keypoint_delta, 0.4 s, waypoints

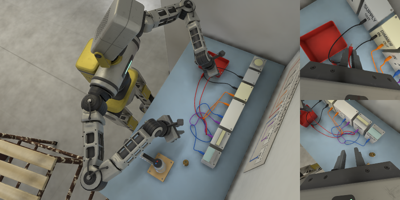R -9 1033 298, 49 84 21, 40 0 -92, 27. L 219 1176 661, 46 88 9, 18 0 -98, 11. Base. Camera 1274, -13 91 40, 99 14 0

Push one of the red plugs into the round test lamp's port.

R500500500 L599506565490500462512500440 B500500500
